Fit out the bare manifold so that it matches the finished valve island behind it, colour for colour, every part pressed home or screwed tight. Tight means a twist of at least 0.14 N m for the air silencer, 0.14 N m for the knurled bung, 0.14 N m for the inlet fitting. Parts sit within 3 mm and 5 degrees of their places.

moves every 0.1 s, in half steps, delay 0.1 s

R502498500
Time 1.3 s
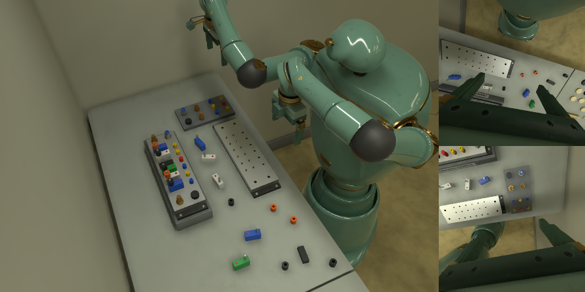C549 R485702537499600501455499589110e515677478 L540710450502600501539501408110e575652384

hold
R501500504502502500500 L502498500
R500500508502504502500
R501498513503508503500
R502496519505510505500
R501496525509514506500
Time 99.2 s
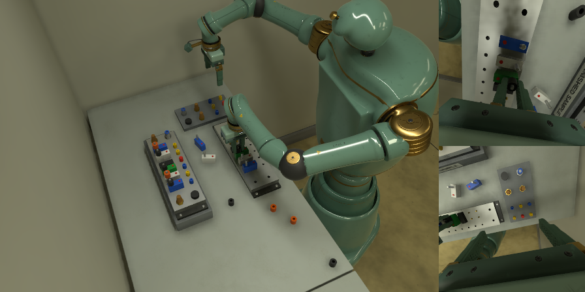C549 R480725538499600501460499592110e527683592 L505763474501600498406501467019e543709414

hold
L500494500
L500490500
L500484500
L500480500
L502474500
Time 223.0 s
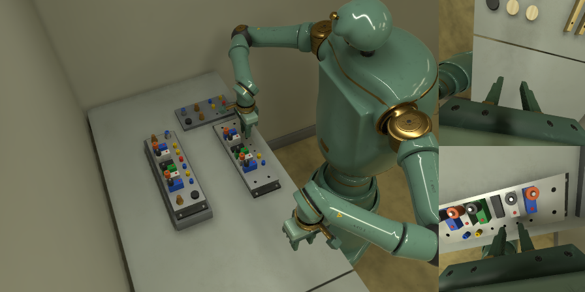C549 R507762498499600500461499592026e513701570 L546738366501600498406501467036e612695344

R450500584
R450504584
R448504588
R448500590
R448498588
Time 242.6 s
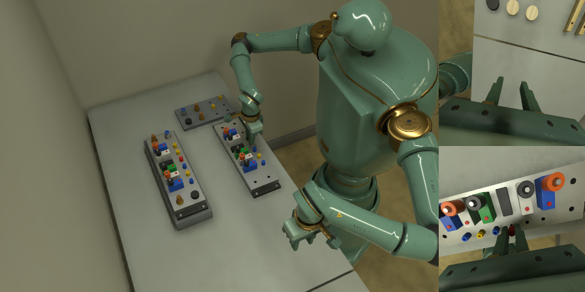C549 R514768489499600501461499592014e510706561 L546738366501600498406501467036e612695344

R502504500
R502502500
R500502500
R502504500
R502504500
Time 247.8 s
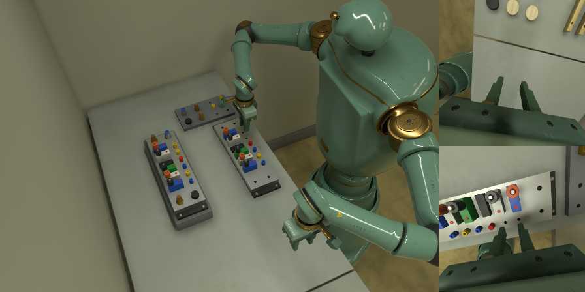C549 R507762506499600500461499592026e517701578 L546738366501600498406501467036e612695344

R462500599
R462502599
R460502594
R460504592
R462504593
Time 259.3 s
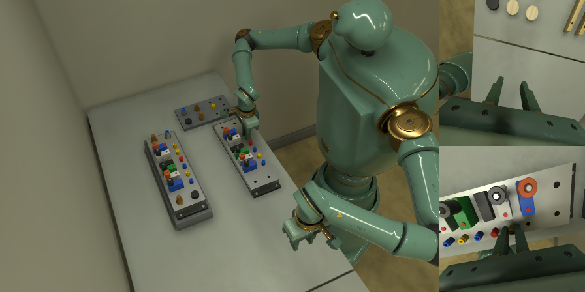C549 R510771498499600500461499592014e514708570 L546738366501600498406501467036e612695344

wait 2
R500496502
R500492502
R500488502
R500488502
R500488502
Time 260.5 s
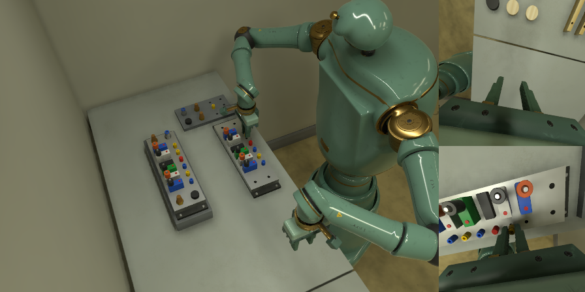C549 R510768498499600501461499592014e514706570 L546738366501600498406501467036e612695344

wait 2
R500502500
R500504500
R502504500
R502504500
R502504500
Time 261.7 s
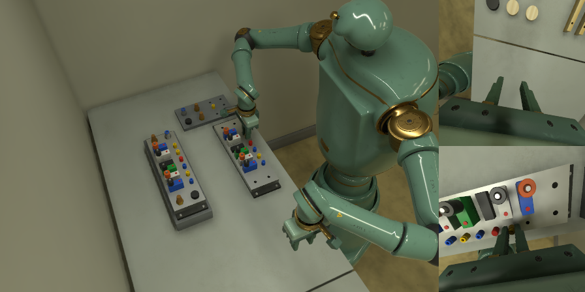C549 R510770498499600501461499592014e514707570 L546738366501600498406501467036e612695344

hold
hold
R502502500
hold
hold
R500500502
hold
hold
R500500500
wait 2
R500500502
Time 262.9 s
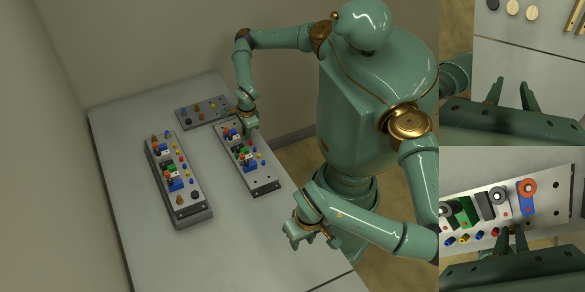C549 R510770498499600500461499592014e514707570 L546738366501600498406501467036e612695344

hold
hold
hold
R500502500
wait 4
R500500502
hold
hold
R500502502
hold
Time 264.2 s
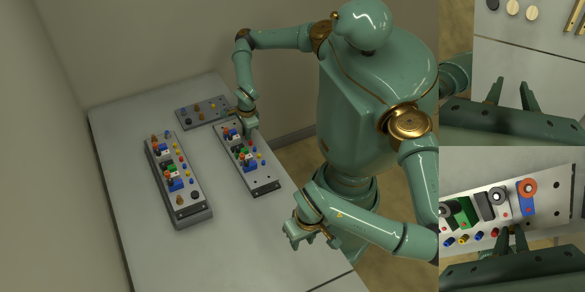C549 R510771498499600500461499592014e514708570 L546738366501600498406501467036e612695344

hold
hold
hold
R500502502
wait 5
R500500502
hold
hold
R500502502
hold
hold
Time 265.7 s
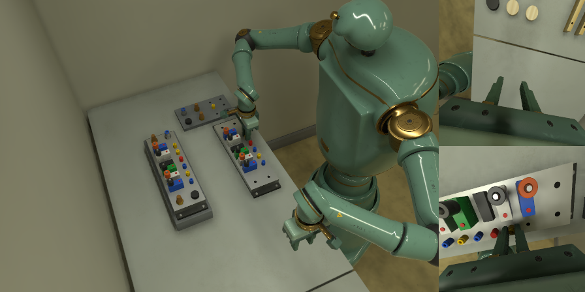C549 R510771498499600500461499592014e514708570 L546738366501600498406501467036e612695344

R502504502
hold
hold
R500504504
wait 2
R500506502
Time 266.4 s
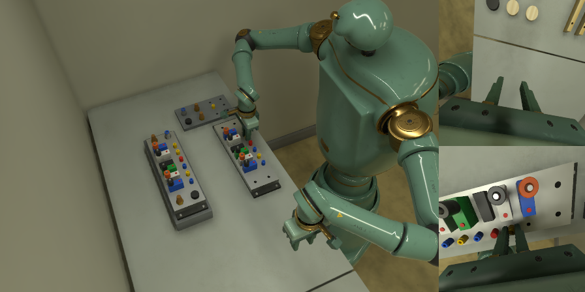C549 R511772498499600500461499592014e514708570 L547738366501600498406501467036e612695344

R500508502
R500510502
R500512502
hold
hold
R500514502
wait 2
R500510502
R500506502
R500504502
R500500502
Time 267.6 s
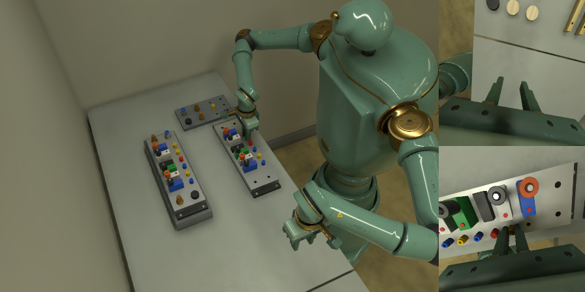C549 R511772498499600500461499592014e514708570 L547738366501600498406501467036e612695344

R500498502
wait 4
R500498502500500500514
R500500502500500500512
hold
hold
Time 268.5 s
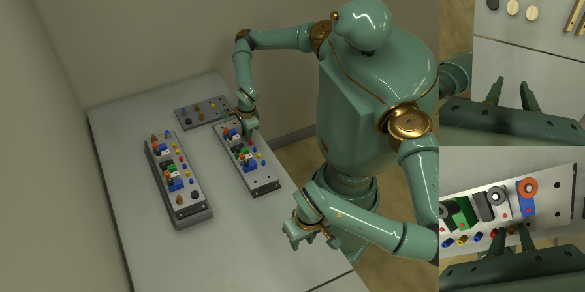C549 R510772498499600500460499592025e514708570 L546737366501600498406501467036e612695344

hold
hold
R500500500
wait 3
R502492500
R502484500
R500470502
R496462506
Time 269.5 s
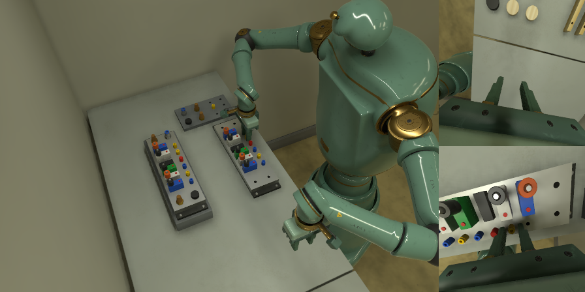C549 R510770498499600500461499592026e514706570 L546738366501600498406501467036e612695344

R485462521
R472470543
R457482566
R447494580
R444500586
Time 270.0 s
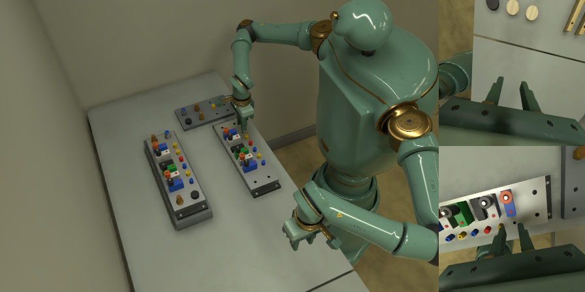C549 R505762506499600500461499592026e517701578 L546738366501600498406501467036e612695344

R444502586
R444502586
R442502586
R442502586
R442502584
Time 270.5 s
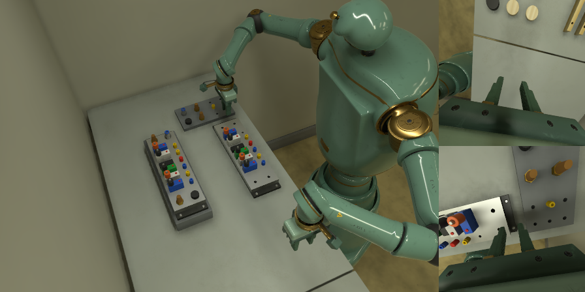C549 R488763531499600500460500592026e528699592 L546737366501600498406501467036e612695344

R449504574
R457510562
R470520543
R483526527
R494524512
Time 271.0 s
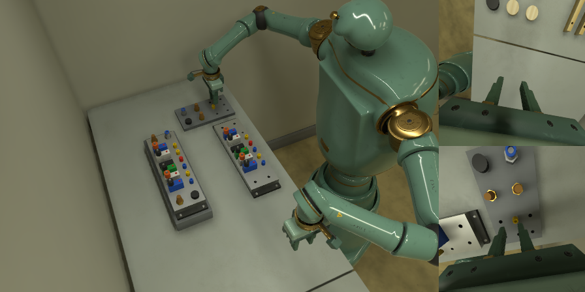C549 R477766547499600500460500592026e531699595 L546737366501600498406501467036e612695344

R498518502
hold
hold
hold
hold
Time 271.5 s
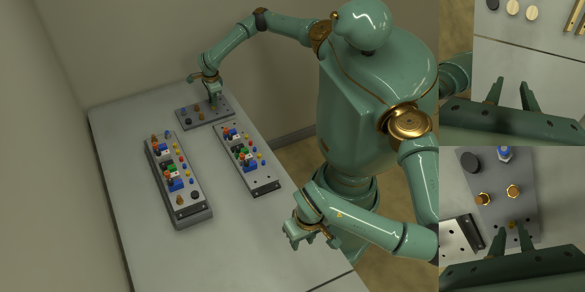C549 R476769547499600500461499592026e531700594 L546738366501600498406501467036e612695344

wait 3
R502504500
R502508500
R502514498
R502516498
R500516500
R500514502
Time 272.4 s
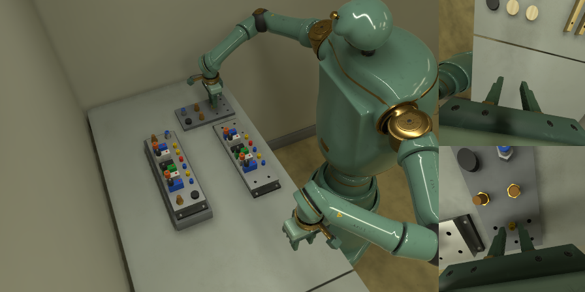C549 R477772547499600501461499592026e530701594 L546738366501600498406501467036e612695344

R500512500
R502510500
hold
R500500500
hold
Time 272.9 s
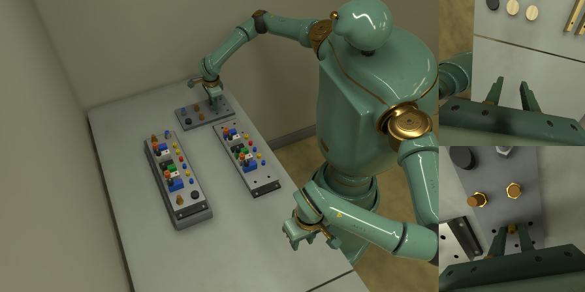C549 R477775547499600501461499592026e530702594 L546738366501600498406501467036e612695344

hold
R500500500500500500474
hold
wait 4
R502494500
R502488500
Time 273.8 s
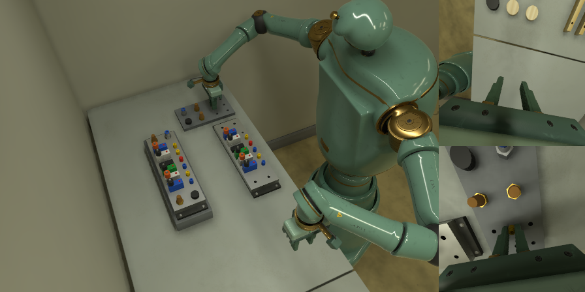C549 R476775547499600501461499592014e530702593 L546738366501600498406501467036e612695344

R502478500
R502468500
R502458498
R506452492
R517452477
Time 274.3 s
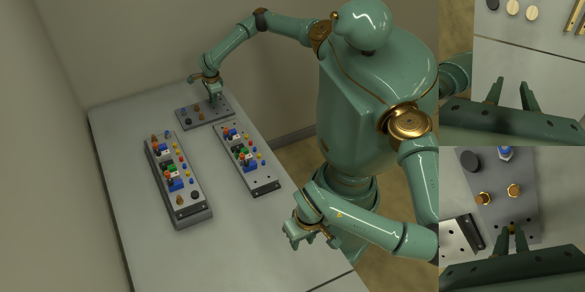C549 R477767547499600500461499592014e531699595 L546737366501600498406501467036e612695344

R532458457
R545474440
R553488428
R557498420
R559500420
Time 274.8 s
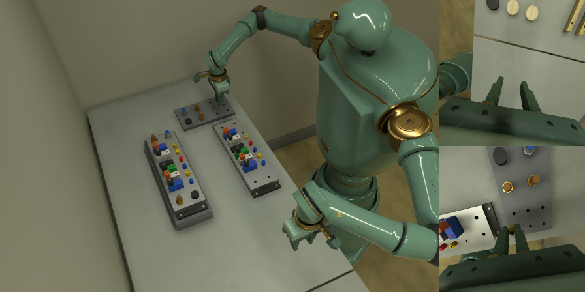C549 R487760533499600501461499592014e527698592 L546738366501600498406501467036e612695344

R559500424
R557500428
R551504432
R545508436
R538512446
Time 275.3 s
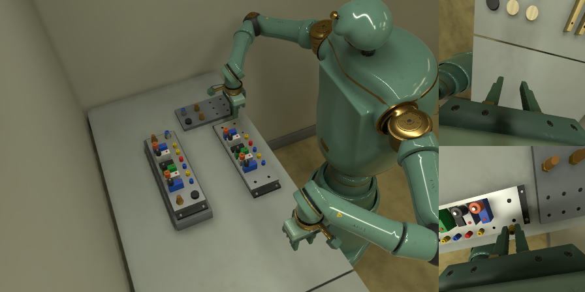C549 R501761514499600501461499592014e520701582 L546738366501600498406501467036e612695344

R532514455
R521522475
R510526490
R502522500
R500514500
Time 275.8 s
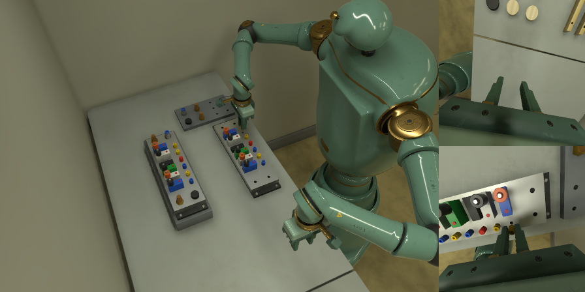C549 R507766506499600501461499592014e517704577 L546738366501600498406501467036e612695344

R500508500
hold
hold
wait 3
R500500500
R500502500
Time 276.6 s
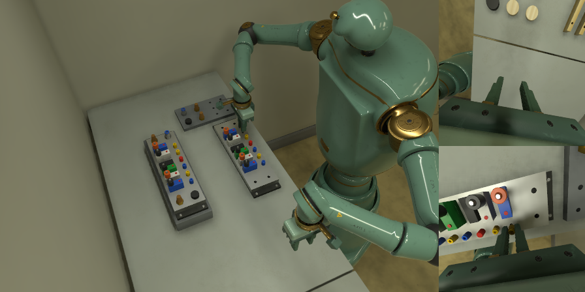C549 R507768506499600501461499592014e518705577 L546738366501600498406501467036e612695344

hold
R502502500
R502504500
R502504500
R500504500
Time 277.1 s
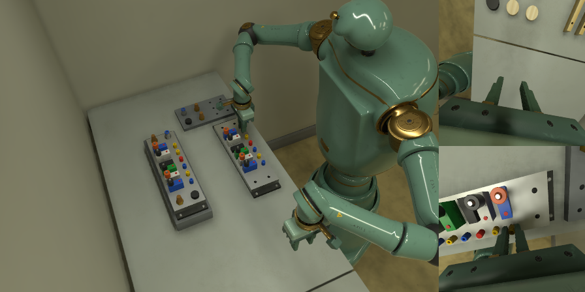C549 R507769506499600501461499592014e518706577 L546738366501600498406501467036e612695344

R500504500
R500504500
R500506500
R500506500
R500504500
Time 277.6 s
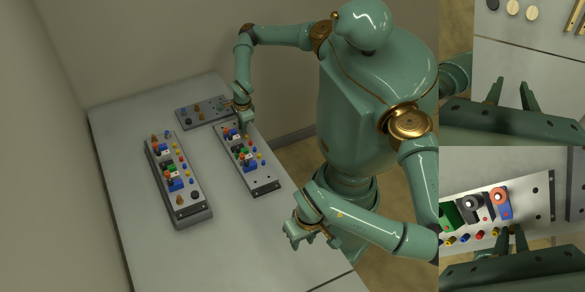C549 R507770506499600501461499592014e518707577 L546738366501600498406501467036e612695344

R500502500
hold
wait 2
R500502500
R500504500
R500504500
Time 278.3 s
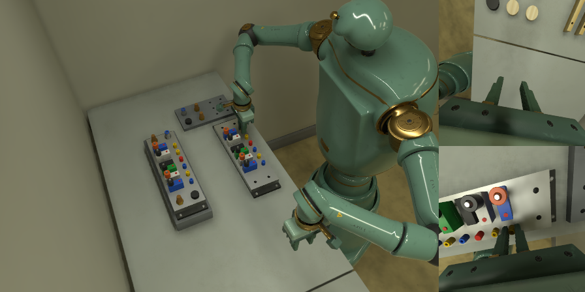C549 R507771506499600501461499592014e518707577 L546737366501600498406501467036e612695344

R502504500
R502504500
R502504500
R502506500
R500506500
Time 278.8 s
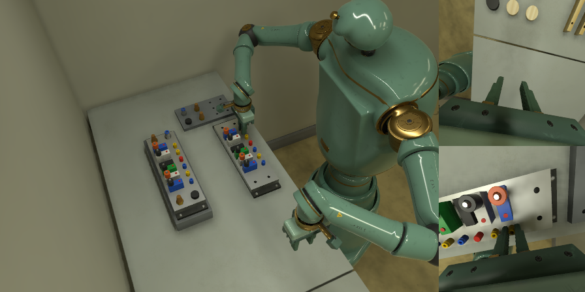C549 R507772506499600501461499592014e518707577 L546737366501600498406501467036e612695344

R500508500
R500510500
hold
R500512500
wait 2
R500508502
R500504502
R500502500
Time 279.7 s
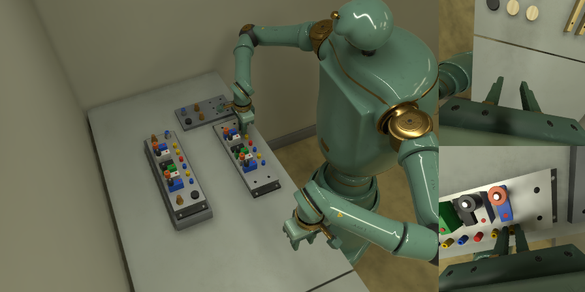C549 R507772506499600500461499592014e518707577 L547738366501600498406501467036e612695344

R500498500
R500496500
hold
R500494500
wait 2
R500496500500500500514
R500496500500500500512
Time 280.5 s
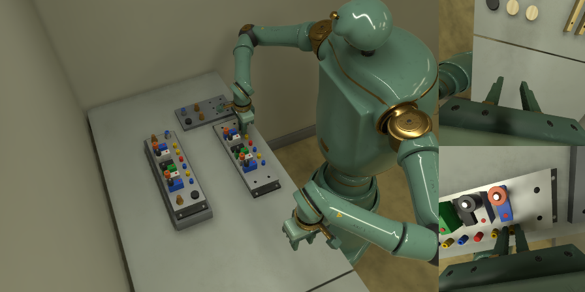C549 R507772506499600501461499592014e518707577 L546737366501600498406501467036e612695344

hold
hold
hold
hold
R502494500
R502486500
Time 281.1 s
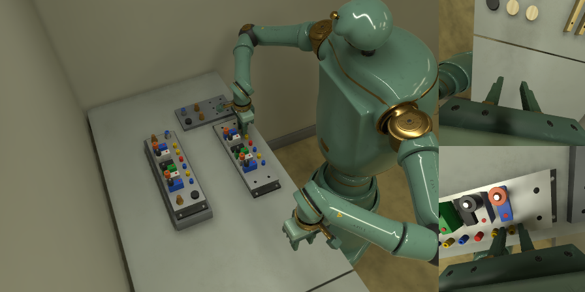C549 R507771506499600501461499592026e518707577 L546738366501600498406501467036e612695344

R500472500
R500462502500498500500
R500462502500488502500
R498468504500476500500
R494474506502466500500
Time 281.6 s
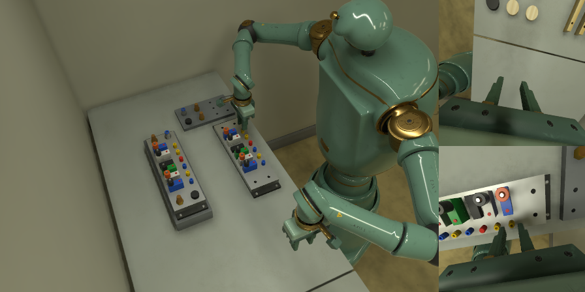C549 R507763506499600500453499588026e517703578 L546738366501600498406501467036e612695344

R490480508502462500500
R488484507500462500500
R486486509500462500500
R484490511500462500500
R484494511500462500500
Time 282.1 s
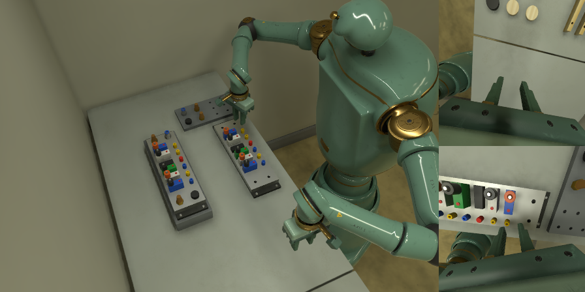C549 R503759508498600500426499567026e518701579 L546737366501600498406501467036e612695344

R484496511500462500500
R482496511500462500500
R480496511500462500500
R480496511500462500500
R482498511500462500500
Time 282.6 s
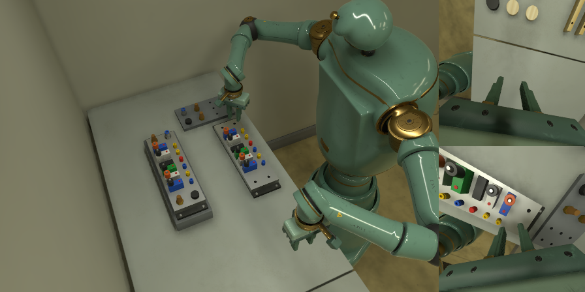C549 R498758510499600500407499537026e519702581 L546738366501600498406501467036e612695344

R481498513500462502500
R481498513500462502500
R482500511500462500500
R482500511500462500500
R480500511500462500500
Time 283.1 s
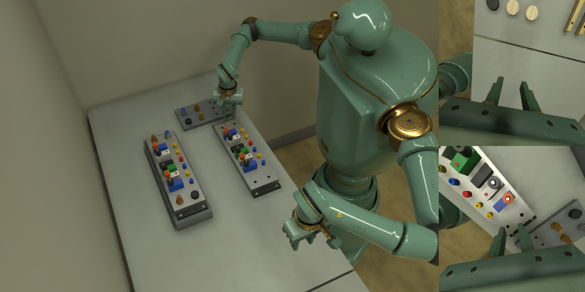C549 R494758513499600499400499506026e520703582 L546737366501600498406501467036e612695344

R481498513500462502500
R482498511500462502500
R482498511502462500500
R482500511502462500500
R479500513500462500500
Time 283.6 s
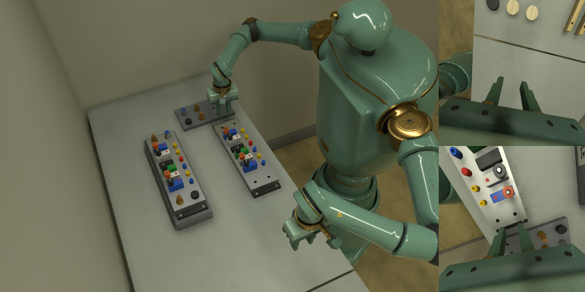C549 R488757516499600499405499468026e520704582 L546738366501600498406501467036e612695344

R479500513500462500500
R481500513500462502500
R484500511500462502500
R484502511500462500500
R482500511500462500500
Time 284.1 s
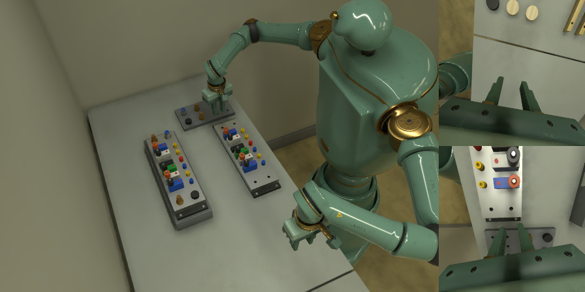C549 R484758519500600499422499438026e521705582 L546737366501600498406501467036e612695344

R480500511500462500500
R482498511500462500500
R482498509500462502500
R482500511500462502500
R482502511500462500500
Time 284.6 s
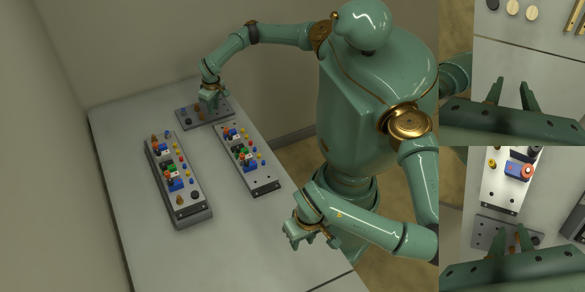C549 R479758522500600499445499417026e521706582 L546738366501600498406501467036e612695344

R481500513500462500500
R481500513500462500500
R481498513500462502500
R482500511500460502500
R482502511500460500500
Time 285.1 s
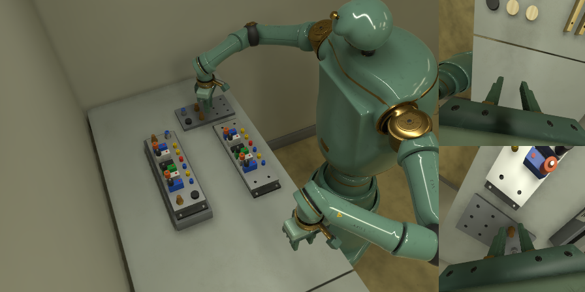C549 R474758525500600498477499403026e521708581 L546738366501600498406501467036e612695344

R482502511500462500500
R484502511500462500500
R483504513500462502500
R481504513500462502500
R482506511500462500500
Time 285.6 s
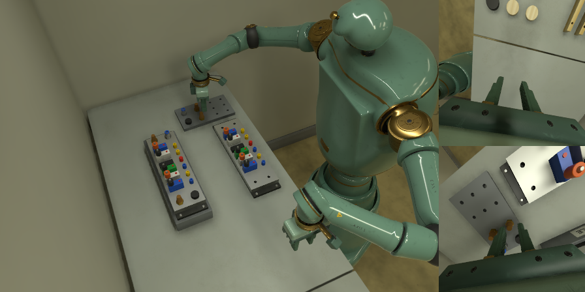C549 R469759529501600499516498401026e520710579 L546738366501600498406501467036e612695344

R484510509500464500500
R488516505500470500500
R492520504500476502500
R498520502500486502500
R500518502
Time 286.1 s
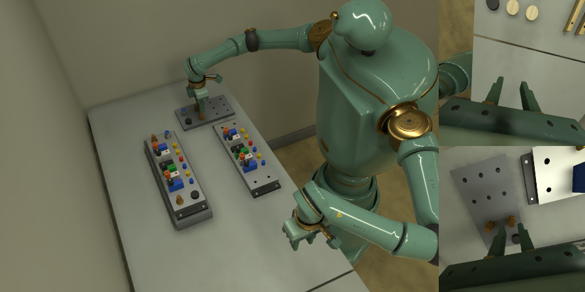C549 R466764530501600499540498408026e520713578 L546738366501600498406501467036e612695344

hold
R500502500
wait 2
R502504502500500500510
R502510502e502512498
R502514502
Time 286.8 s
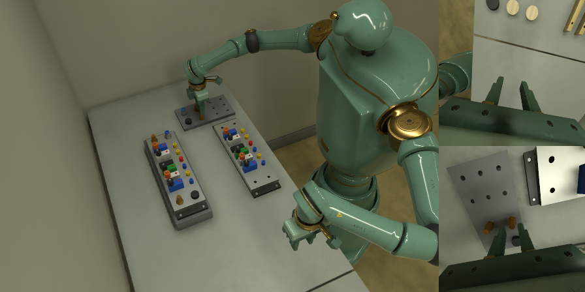C549 R466765531501600499540499408033e521714578 L546738366501600498406501467036e612695344

R502516500
R500516498
R502520498
R502520500
R500520500
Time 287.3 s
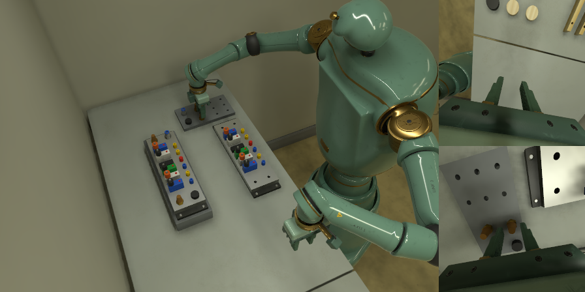C549 R466770531501600499540499408036e522717577 L546737366501600498406501467036e612695344

R500520500
R502518500
R502514500
R502510500
R500506500
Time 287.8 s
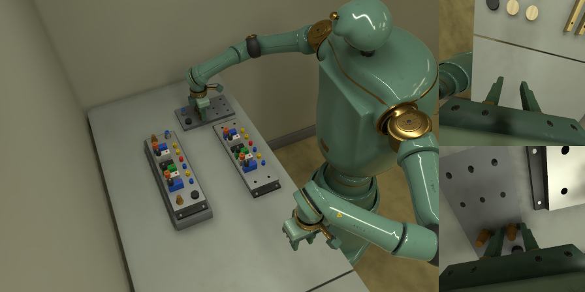C549 R466775530501600499540499408036e522719576 L546738366501600498406501467036e612695344

hold
hold
hold
R502498502500500500496
hold
R500500500500500500496
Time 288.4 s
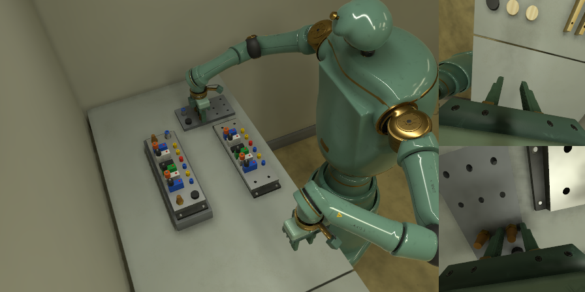C549 R466776531501600499540499408032e522720576 L546738366501600498406501467036e612695344

R500500500
R500500500500500500496
R502498500
R502498500500500500496
hold
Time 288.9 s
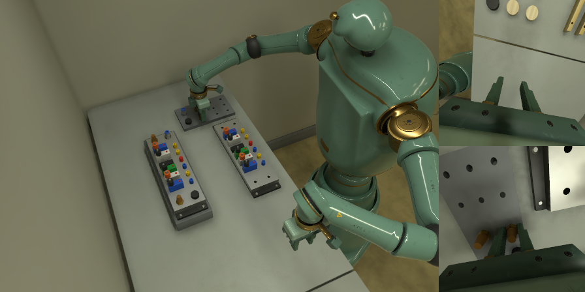C549 R466776531501600499540499408024e522720576 L546738366501600498406501467036e612695344

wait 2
R500494500
R500486500
R500474500
R500464500
R502458498500492500500
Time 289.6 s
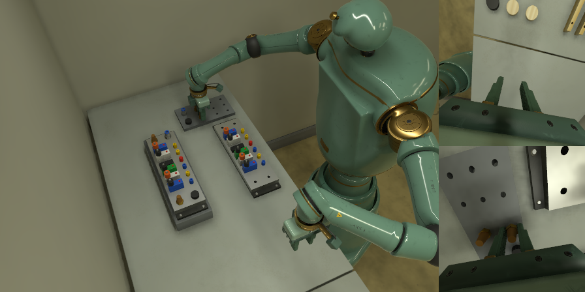C549 R466772530501600499540499408024e522717577 L546738366501600498406501467036e612695344

R506456496500484500500
R512460491500474500500
R519466487500466500500
R523474481500462500500
R527482477500462498500
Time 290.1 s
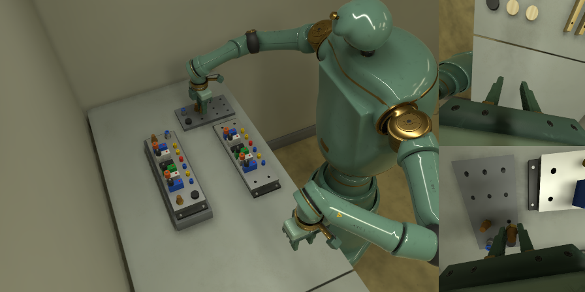C549 R469762528500600499558499419024e521714578 L546738366501600498406501467036e612695344

R529488475500462498500
R531492475500460500500
R531496475500462500500
R531500477500462500500
R531502475500462498500
